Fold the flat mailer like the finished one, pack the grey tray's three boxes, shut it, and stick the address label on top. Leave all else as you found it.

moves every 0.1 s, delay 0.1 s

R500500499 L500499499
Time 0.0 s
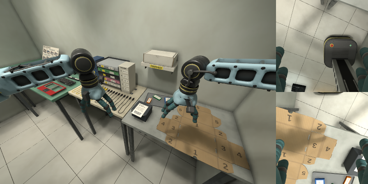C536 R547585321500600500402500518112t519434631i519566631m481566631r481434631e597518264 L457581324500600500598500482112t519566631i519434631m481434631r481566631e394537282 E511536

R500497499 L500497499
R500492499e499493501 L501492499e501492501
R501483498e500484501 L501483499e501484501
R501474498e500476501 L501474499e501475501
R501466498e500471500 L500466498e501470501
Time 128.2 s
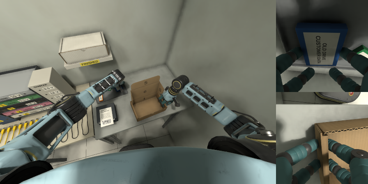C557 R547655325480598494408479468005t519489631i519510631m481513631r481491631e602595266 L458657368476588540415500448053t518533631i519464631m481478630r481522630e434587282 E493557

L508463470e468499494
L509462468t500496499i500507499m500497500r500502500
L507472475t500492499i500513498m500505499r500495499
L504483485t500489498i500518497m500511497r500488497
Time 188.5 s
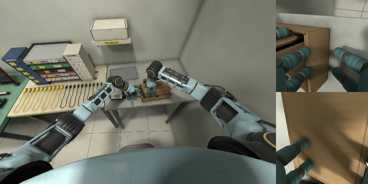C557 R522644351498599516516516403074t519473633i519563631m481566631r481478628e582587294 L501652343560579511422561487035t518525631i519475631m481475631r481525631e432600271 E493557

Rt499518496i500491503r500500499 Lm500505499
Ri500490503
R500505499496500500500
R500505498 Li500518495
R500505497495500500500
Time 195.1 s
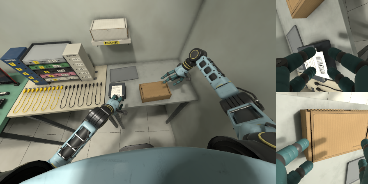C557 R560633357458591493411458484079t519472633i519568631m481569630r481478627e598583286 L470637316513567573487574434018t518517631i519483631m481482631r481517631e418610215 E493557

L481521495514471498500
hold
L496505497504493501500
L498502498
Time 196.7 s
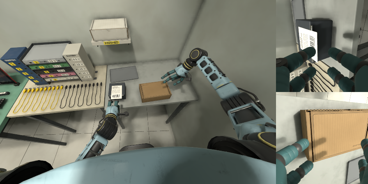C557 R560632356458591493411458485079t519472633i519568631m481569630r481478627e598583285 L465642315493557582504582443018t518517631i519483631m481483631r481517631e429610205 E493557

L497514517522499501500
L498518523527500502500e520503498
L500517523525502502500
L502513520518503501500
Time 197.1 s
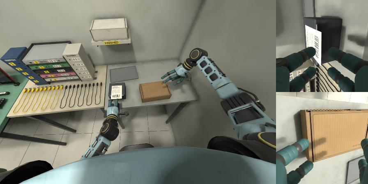C557 R560632356458591493411458485079t519472633i519568631m481569630r481478627e598583285 L464645322491538592503593463018t518517631i519483631m481483631r481517631e434611204 E493557

L501508517512502501500
L500505515507501500500
L499502514505500500500
L499501510
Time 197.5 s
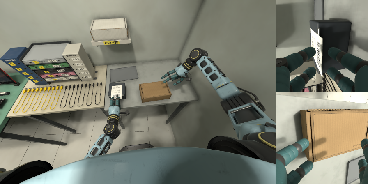C557 R560632356458591493411458485079t519472633i519568631m481569630r481478627e598583285 L464647327492527596502596473018t518517631i519483631m481483631r481517631e436612208 E493557

hold
L499500502
hold
hold
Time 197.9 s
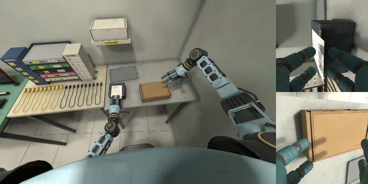C557 R560632356458591493411458485079t519472633i519568631m481569630r481478627e598583285 L464648329492526596502597474018t518517631i519483631m481483631r481517631e436613209 E493557

hold
Rt500512498i500487500m500485501r500506504 Lt500496500i500505500m500506500r500496500
hold
Rt500511498i500488500 Lt500496500i500505500m500506500r500496500
Rt500507499i500489500m500489500r500507502 Lt500496500i500505500m500506500r500496500
Ri500488500m500489500r500503501 Lt500496500i500505500m500506500r500496500
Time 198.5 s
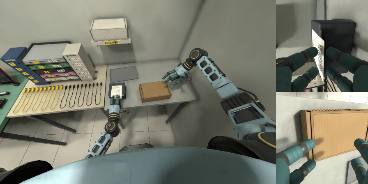C557 R560632356458591493411458485053t519485631i519554631m481554631r481484631e598583285 L464648329492526596502597474008t518512631i519488631m481489631r481513631e437613209 E493557

Ri500488500m500489500r500504500 Lt500496500i500505500m500506500r500496500
Ri500489500m500489500 Lt500496500i500505500m500505500r500496500
Ri500488500m500489500 Lt500495500i500505499r500496500
Ri500488500m500489500 Lm500501499r500496500
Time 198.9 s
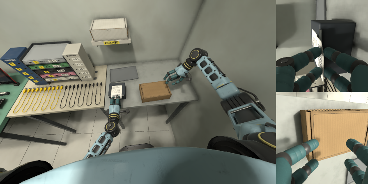C557 R560632356458591493411458485039t519487631i519542631m481543631r481487631e598583285 L464648329492526596502597474000t518508631i519492631m481494632r481509631e436613209 E493557

Ri500488500m500489500r500501500 Li500501500r500495500
Ri500488500m500488500 Lt501497498i500507497m500509496r500495498
Ri500488500m500488500 Lt501493496i500513494m500516493r500490495
Ri500488500m500487500 Lt500490494i500519490m500521490r500486492
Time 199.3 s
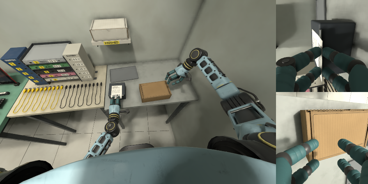C557 R560632357458591493411458485025t519487631i519529631m481531632r481488631e598583286 L464648329492526596502597474000t518507631i519493632m481493632r481507631e437613209 E493557

Ri500487500m500487500 Lt500490495i500517491m500519491
Ri500488500m500487500 Lm500518491r500485492
Rt500503499i500497498m500496498r500505498
Rt500501500i500495499m500495499r500500501 Li500515492m500517491
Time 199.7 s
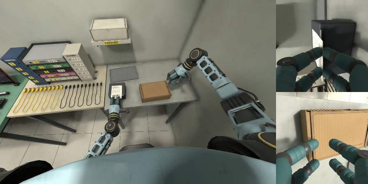C557 R560632356458591493411458485011t519488631i519515631m481516631r481488631e598583285 L464647329492526596502597474000t518506630i519495631m481495631r481507631e437613209 E493557

Rm500497500r500499500
Ri500497501r500498501
Rt500499500
hold
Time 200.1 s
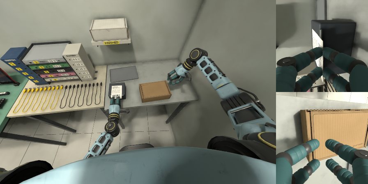C557 R560632356458591493411458485008t519488631i519512631m481513631r481488631e598583285 L464648329492526596502597474000t518506630i519495631m481495631r481507631e437613209 E493557

Rm500499500
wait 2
L499497498
L499491498
L499484497
L499477495
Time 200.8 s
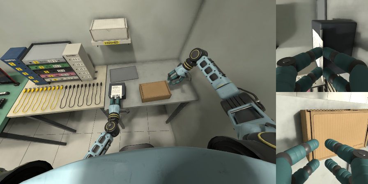C557 R560633356458591493411458485008t519488631i519512631m481512631r481488631e598583285 L464646329492526596502597474000t518506630i519495631m481495631r481507631e436613209 E493557

L503470495500504500500
L508465497500509500500
L519465503501518500500
L529469510501528500500
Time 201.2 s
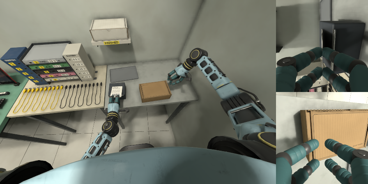C557 R560632357458591493411458485008t519488631i519512631m481512631r481488631e598584286 L466637329499526596500596474000t518506630i519495631m481495631r481507630e432612208 E493557

R497501499 L539475515501537500500
R494502498 L544481518500542500500
R491503497 L548486519499544501500
R490504497 L549491520498544501500
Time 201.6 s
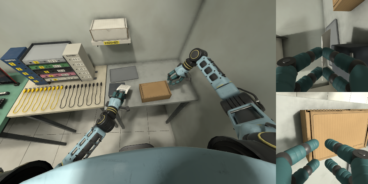C557 R559633356458591493411458485008t519488631i519512631m481512631r481488631e598584285 L478630333531525592492597476000t518506630i519495631m481495631r481507630e413609224 E493557

R490505496 L551496522498544502500
R490505496 L553500524497544503500
R491504497 L554503526497544504500
L554504529497544505500
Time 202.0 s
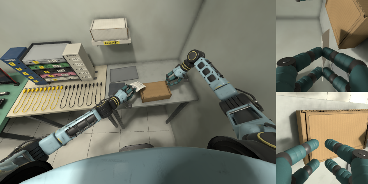C557 R556634355459591493411458485008t519488631i519512631m481512631r481488631e597585285 L498629338568527568481596481000t518506630i519495631m481495631r481507630e404595256 E493557

L553505531497543506500e549422608
L553504533498543506500e578434590
L545502528498537506500e583454562
L530498518499526505500
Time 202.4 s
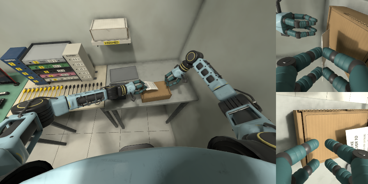C557 R555635355459591493411458485008t519488631i519512631m481512631r481488631e597585284 L516632346590530531472595489000t518506630i519495631m481495631r481507630e421576285 E493557

hold
hold
hold
R498499498
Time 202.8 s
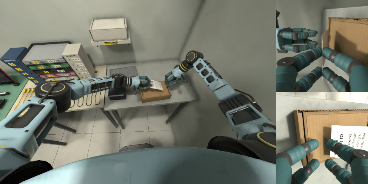C557 R555635355458591493411458485008t519488631i519512631m481512631r481488631e597585284 L521631349593534516467594494000t518506630i519495631m481495631r481507630e429572289 E493557

hold
L500500499
L501503499500500501500
L503508499500499502500
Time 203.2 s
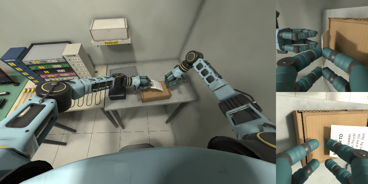C557 R555635355458591493411458485008t519488631i519512631m481512631r481488631e597585284 L521631349593534515466594494000t518506630i519495631m481495631r481507630e429572289 E493557

L505513500500499503500
L506516500499499505500
R494501498 L505517500499500508500
R484503497 L502518499498500512500
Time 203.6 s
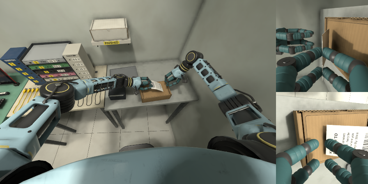C557 R555635355458591493411458485008t519488631i519512631m481512631r481488631e597585284 L523635350591537516463593493000t518506630i519495631m481495631r481507630e433574289 E493557

R474506495 L500517498498500515500
R468507494 L497517498497500518500
R468510494 L496513498497500516500
R472514495 L497508499
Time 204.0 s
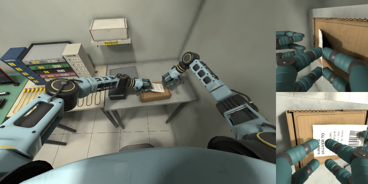C557 R547638354459591493411458485008t519488631i519512631m481512631r481488631e594587285 L523642350584553514448585491000t518506630i519495631m481495631r481507630e437569292 E493557

R480517496
R487518496 L499501499500500503500
R494517498
R497516498
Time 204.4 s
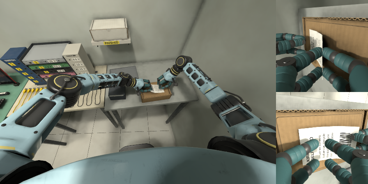C557 R542642353458591492411458485008t519488631i519512631m481512631r481488631e591590285 L522643350581557514444582490000t518506630i519495631m481495631r481507630e439567292 E493557

R499513498
R499512499
R500509499 L500497499500500502500
R499507499 L503493499499500507500
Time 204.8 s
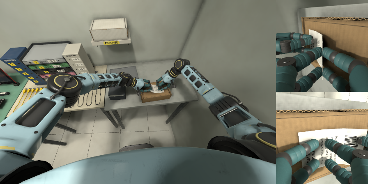C557 R542646353458591493411458485007t519488631i519512631m481512631r481489631e590590285 L522643350581558514443582490000t518506630i519495631m481495631r481506630e439567292 E493557

R499506498 L505490500498500511500
R498506498r500497501 L507488500497500515500
Rt500497502r500496502 L506490500498500513500
Rt500496502r500494502
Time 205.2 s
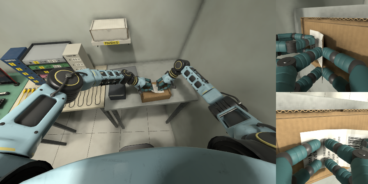C557 R542647353458591493411458484005t519491630i519512631m481512631r481492629e590591285 L524640350573568513433574489000t518506630i519495631m481495631r481506630e444559295 E493557

Rr500493503 L502496500499500505500
Rt500494503r500492503 L500498500
Rr500491504
Rt500493503r500491504
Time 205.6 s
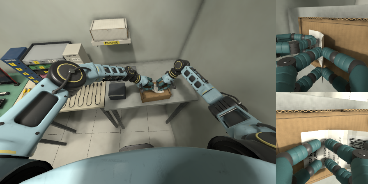C557 R542647354459591493411458484005t519491630i519512631m481512631r481492629e590591285 L525639351570571512430571488000t518506630i519495631m481495631r481506630e446556295 E493557

Rr500490504
Rt500493503r500490504 Lt500496498i501508496m501509496r501493497
Rt500492503r500489504 Lt499500500i500499500m500501500r500499500
Lt500502500i500498500m500498500r500502500
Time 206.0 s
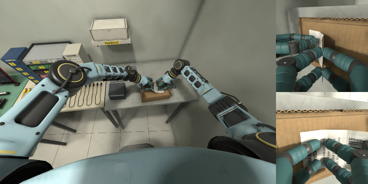C557 R542647354458591493411458484006t519490631i519512631m481512631r481491630e590591286 L525639351569571512430570488000t518507630i519494631m481495631r481507630e447556296 E493557

Rr500488504 Lt500504500i500496500m500496500r500504500
Lt500511500i500488500m500487499r500511500
Rt500491503r500487504 Lt500525500i500477500m500475499r500527500
Rt500491502 Lt500532499i500473500m500472499r500537498
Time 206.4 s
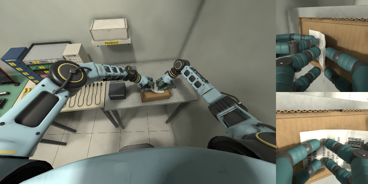C557 R542647354458591493411458484006t519490631i519512631m481512631r481491630e590591286 L525639351569571512430571488018t518518631i519484631m481484631r481517631e447556296 E493557

Rr500486504 Lt500533497m500479500r500535497
Lt501524496r500527496
Rt500490503r500484505 Lt501516497r500518496
Lt501509498i500496500m500495500
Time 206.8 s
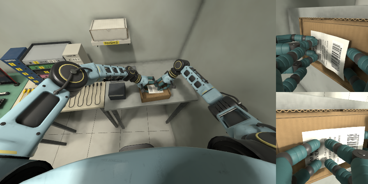C557 R541647353458590493411457484006t519489630i519512631m481512631r481491630e590591285 L525640350570570512431571488068t519550628i519466631m481466631r481546629e446557295 E493557

Rr500483505 Lt500494502m500496500r500501501
Rt500490503r500483504 Lt500489503m500499500r500493503
Lt499488503r500492504
Rr500483504 Lt500492502
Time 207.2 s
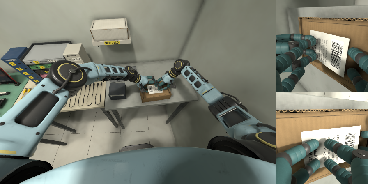C557 R542647354458591493411458484008t519488631i519512631m481512631r481489631e590591286 L525639351570571512430571488064t519543630i519463631m481463631r481547630e447556296 E493557

Lt500497501i500503500m500503500r500494501
Lt500494500i500509499m500509499r500488500
Rr500482504 Lt500497500i500499500m500499500r500495500
Li500498500r500495500
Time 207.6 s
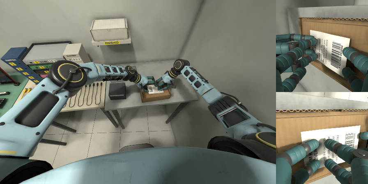C557 R542647354458591493411458484008t519488631i519512631m481512631r481489631e590591286 L525639351570571512430571488053t519537631i519468631m481468631r481539631e447556296 E493557

L501500501
hold
Rt500492503r500482504 Lm500499500
Rr500481504
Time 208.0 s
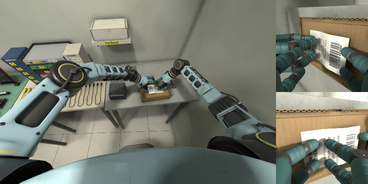C557 R542647354458591493411458484008t519487631i519512631m481512631r481489631e590591286 L525639351570571512430571488057t519537631i519464631m481464631r481538631e447556296 E493557

L501501500
Lm500498500
hold
Rm500501500r500481505 L499500500
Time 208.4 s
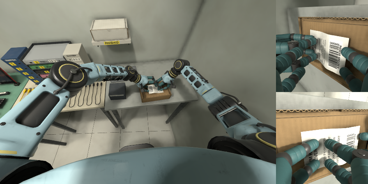C557 R542647354458591493411458484008t519488631i519512631m481512631r481489631e590591286 L525639351570571512430571488057t519537631i519464631m481464631r481538631e448557296 E493557

L493499499500500502500
L484497497499500505500m500498500e488490502
L475495496499500507500e480485502
L468493494499500507500m500501500e475483503
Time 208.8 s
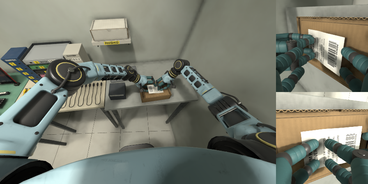C557 R542646354458591493411458484008t519488631i519512631m481512631r481488631e590591286 L521639350567573512428568488057t519537631i519464631m481462631r481538631e445554296 E493557

L460490494499500506500m500501500
Rr500480505 L454488492
Rt500493503 L450485491
L448484491
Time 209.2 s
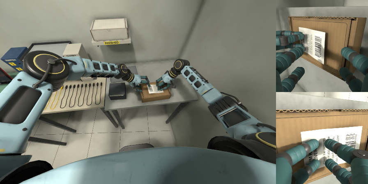C557 R542646354458591493411458484008t519487631i519512631m481513631r481488631e590591286 L508636348563577512425564487057t519537631i519464631m481463631r481537631e434547296 E493557

Rt500493502 L447483491
L450484492
L463488493
hold
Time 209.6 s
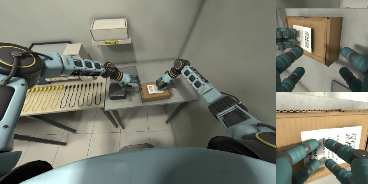C557 R542646354458591494411458484008t519487632i519512631m481513631r481488631e591591286 L494631346563577512425564487057t519537631i519464631m481463631r481537631e421541293 E493557

L491497498
hold
Rt500494502
hold
